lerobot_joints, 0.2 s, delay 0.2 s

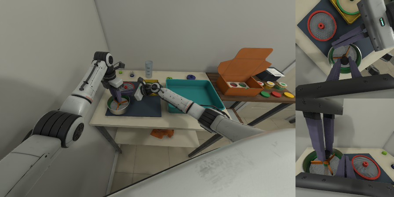R joints 39 20 -44 68 -93 35 -54, 653 -15 62, 52 75 -41, 82 -57 0, 3. L joints 65 -14 -26 38 18 -101 156, 593 21 83, 0 0 -100, -79 -61 0, 30. Torso joints 387. Camera 144 -25 553, 62 -21 -75, -32 -95 0
{"right_j1.pos": 39.0, "right_j2.pos": 20.5, "right_j3.pos": -43.5, "right_j4.pos": 67.8, "right_j5.pos": -93.4, "right_j6.pos": 34.8, "right_j7.pos": -53.9, "right_grip.pos": 2, "left_j1.pos": 64.8, "left_j2.pos": -14.4, "left_j3.pos": -26.0, "left_j4.pos": 37.7, "left_j5.pos": 18.0, "left_j6.pos": -101.5, "left_j7.pos": 155.7, "left_grip.pos": 23, "t1.pos": 386.6}

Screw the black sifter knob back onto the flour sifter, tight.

{"right_j1.pos": 39.0, "right_j2.pos": 20.4, "right_j3.pos": -43.4, "right_j4.pos": 67.7, "right_j5.pos": -93.2, "right_j6.pos": 34.9, "right_j7.pos": -54.0, "right_grip.pos": 0, "left_j1.pos": 65.7, "left_j2.pos": -13.1, "left_j3.pos": -30.5, "left_j4.pos": 37.4, "left_j5.pos": 23.1, "left_j6.pos": -100.9, "left_j7.pos": 119.2, "left_grip.pos": 0, "t1.pos": 386.6}
